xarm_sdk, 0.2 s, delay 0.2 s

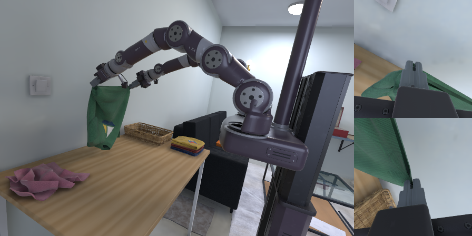R 775 -139 407, 83 6 -55, 56 -7 83, 3. L 778 143 407, 83 -5 -56, 19 -92 36, 3. Base. Camera 70 758 463, 37 -91 -19, -91 -40 14
right.set_servo_cartesian([774.8, -139.0, 406.7, 123.8, -5.2, 90.6])
right.set_gripper_position(25)
left.set_servo_cartesian([778.2, 143.3, 406.6, 147.4, -48.5, 37.1])
left.set_gripper_position(28)
base.move(0.0, 0.0, 0.0)

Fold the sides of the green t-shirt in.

right.set_servo_cartesian([720.3, -140.2, 356.1, 129.6, -5.1, 90.1])
right.set_gripper_position(27)
left.set_servo_cartesian([723.8, 143.4, 356.4, 151.5, -44.5, 33.9])
left.set_gripper_position(33)
base.move(0.1, 0.0, 0.0)
